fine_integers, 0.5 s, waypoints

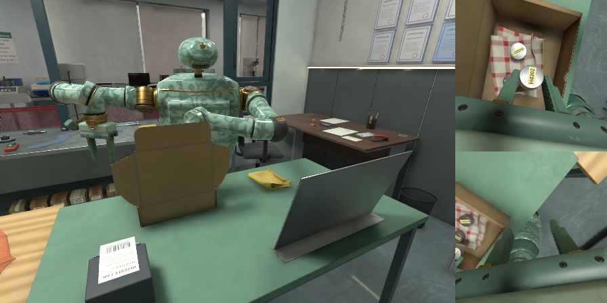R 378 -338 180, 0 0 -100, -34 -94 0, 61. L 400 -87 116, 13 -39 -91, -94 -33 1, 38. Base. Camera 1171 13 475, -93 10 -34, 11 99 1
37786,-33775,18013,-30913,5369,41,6107,39993,-8747,11578,23274,-16406,5010,3849,0,0,0

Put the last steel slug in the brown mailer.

37773,-33759,17994,-30905,5371,38,6107,40482,-9806,3578,23185,-16355,5237,5249,28,-32,4
